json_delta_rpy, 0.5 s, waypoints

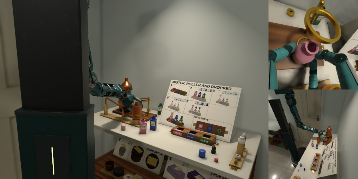R 488 -282 872, 36 -69 -63, -87 -48 3, 34, tips 0 -51 154, 10 6 149, -11 6 150. Base. Camera -758 -288 1251, 98 3 -20, 4 -100 2

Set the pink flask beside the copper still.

{"arm": {"position": {"x": 19.1, "y": -36.9, "z": -13.0}, "rotation": {"roll": 0.2, "pitch": 0.0, "yaw": 0.3}, "grip": 0.13, "thumb": {"thumb_x": 0.0, "thumb_y": 9.8, "thumb_z": -0.9}, "index": {"index_x": -2.6, "index_y": -1.2, "index_z": -1.8}, "middle": {"middle_x": 5.7, "middle_y": -3.4, "middle_z": -3.2}}, "base": {"forward": 0.1, "left": 0.0, "turn_left": 0.0}}
